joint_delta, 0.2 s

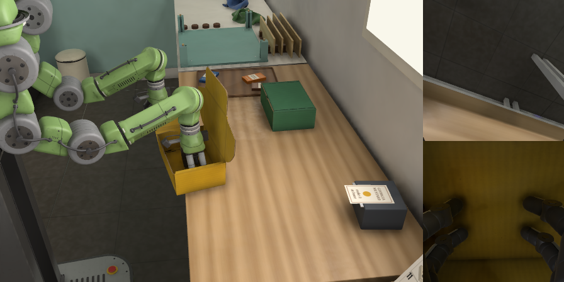R joints -14 -9 56 58 134 130 52, 496 -88 878, 3 1 -100, -9 100 1, 61, tips 18 -38 146, 18 38 146, -18 39 146, -18 -38 146. L joints 4 -24 55 81 56 -144 -21, 423 224 884, 0 1 -100, -28 96 1, 126, tips 18 100 128, 18 -100 130, -18 -101 130, -18 101 130. Torso joints 753. Base. Camera 349 -1193 1711, 15 82 -55, 98 -21 -3

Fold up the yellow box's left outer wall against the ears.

R497498484506507478518516t500496501i500512502m500500500r500500500 L465541534441537461503500t500492505i500513509m500515510r500487509 T499 B500500500
